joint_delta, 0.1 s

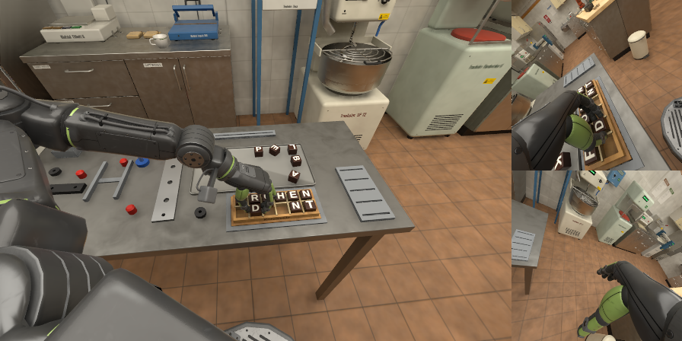R joints 143 78 -97 101 95 -98 24, 391 -412 348, 0 0 -100, 100 0 0, 96, tips 15 -12 123, 21 106 124, 4 106 125, -13 107 122, -28 104 102. L joints 107 70 -121 131 83 -36 6, 362 168 37, -2 -6 -100, -56 83 -4, 24, tips 15 -25 125, 24 -64 126, 7 -65 125, -10 -42 57, -22 -41 52. Torso joints 400. Base. Head 27 47. Camera 93 35 489, 61 31 -73, 45 -89 0

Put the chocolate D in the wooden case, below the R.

L500500500500501500500503t500502500i500498500m500498500r500500500l500500500 B500500500
